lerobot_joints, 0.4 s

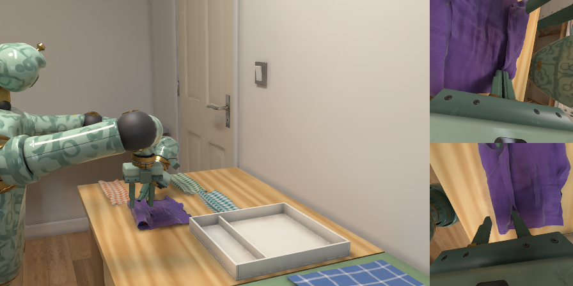R joints 123 21 -107 103 -98 85 -36, 493 -42 63, -6 9 -99, 100 -4 -6, 44. L joints 104 26 -104 67 -73 105 -81, 530 96 26, -57 -46 -68, -77 2 63, 2. Torso joints 168. Base. Camera 189 -1307 521, 39 90 -21, 92 -40 -1
{"right_j1.pos": 122.5, "right_j2.pos": 21.2, "right_j3.pos": -107.3, "right_j4.pos": 102.8, "right_j5.pos": -98.4, "right_j6.pos": 85.0, "right_j7.pos": -35.7, "right_grip.pos": 40, "left_j1.pos": 104.4, "left_j2.pos": 25.8, "left_j3.pos": -104.4, "left_j4.pos": 66.9, "left_j5.pos": -72.9, "left_j6.pos": 104.9, "left_j7.pos": -81.4, "left_grip.pos": 2, "t1.pos": 167.8, "forward.pos": 0.0, "left.pos": 0.0, "turn_left.pos": 0.0}

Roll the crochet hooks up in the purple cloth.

{"right_j1.pos": 121.4, "right_j2.pos": 20.7, "right_j3.pos": -107.9, "right_j4.pos": 105.4, "right_j5.pos": -102.2, "right_j6.pos": 82.0, "right_j7.pos": -30.0, "right_grip.pos": 40, "left_j1.pos": 104.4, "left_j2.pos": 25.8, "left_j3.pos": -104.4, "left_j4.pos": 66.9, "left_j5.pos": -72.9, "left_j6.pos": 104.9, "left_j7.pos": -81.4, "left_grip.pos": 4, "t1.pos": 167.8, "forward.pos": 0.0, "left.pos": 0.0, "turn_left.pos": 0.0}
